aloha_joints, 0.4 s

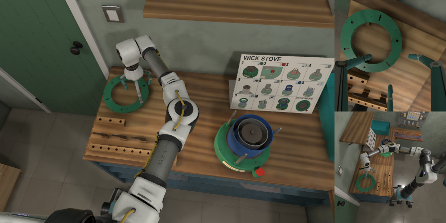R joints 80 21 -83 57 -100 88 -45, 655 -71 978, -1 0 -100, -14 -99 0, 124, tips 0 -69 199, 59 34 200, -60 35 200. Torso joints 458. Base. Camera 109 -331 1893, 44 10 -89, 14 -99 -4
[1.404, 0.358, -1.446, 1.004, -1.742, 1.543, -0.789, 0.71, 0.000, -0.069, 0.199, 0.059, 0.034, 0.200, -0.060, 0.035, 0.200, 0.458, 0.000, 0.000, 0.000]

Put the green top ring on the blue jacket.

[1.361, 0.087, -1.470, 0.669, -1.776, 1.453, -0.983, 0.72, 0.000, -0.069, 0.199, 0.059, 0.035, 0.200, -0.060, 0.035, 0.200, 0.458, 0.000, 0.000, 0.000]
